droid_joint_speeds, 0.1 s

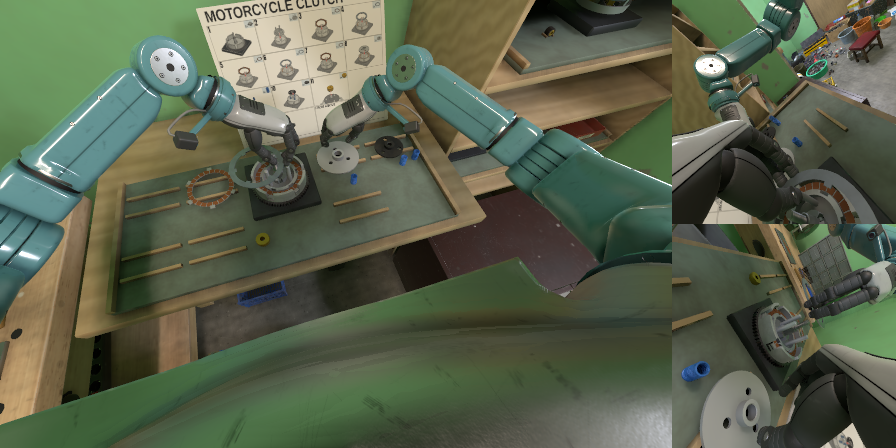R joints 52 36 -45 85 81 -64 -69, 551 -158 78, 34 5 -94, -1 100 5, 25, tips 15 19 124, 15 75 125, 6 43 74. L joints 70 18 -64 81 87 -71 -38, 485 -13 135, -2 -5 -100, 2 100 -5, 8, tips 15 -35 124, 24 -58 125, 6 -59 125. Torso joints 354. Base. Camera 113 -19 530, 44 -14 -89, -29 -96 0

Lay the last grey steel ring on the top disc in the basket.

[0.00, 0.00, 0.00, 0.00, 0.00, 0.00, 0.01, 0.73, 0.000, 0.000, 0.000, 0.000, 0.000, 0.000, 0.000, 0.000, 0.000, 0.10, -0.39, -0.04, -0.58, -0.07, 0.04, -0.18, 1.00, 0.000, 0.000, 0.000, 0.000, 0.000, 0.000, 0.000, 0.000, 0.000, 0.000, 0.000, 0.000, 0.00]
